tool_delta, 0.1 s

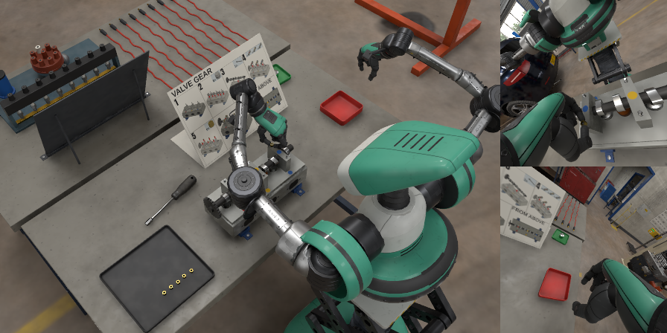R 364 1153 1266, 1 100 0, -43 1 90, 22, tips 15 21 124, 16 72 125, 6 44 74, -10 40 66, -21 39 60. L 48 1251 1033, 1 100 1, -90 1 44, 1, tips 17 -35 107, 18 -58 108, 6 -43 74, -10 -40 66, -21 -39 59. Base. Camera 1404, -1 80 61, 100 2 0

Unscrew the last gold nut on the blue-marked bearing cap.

R500500499t500500500i500500500m500500500r500500500l500500500 L501499500499502524499t501497496i502506496m500500498r500500497l500500498 B500500500
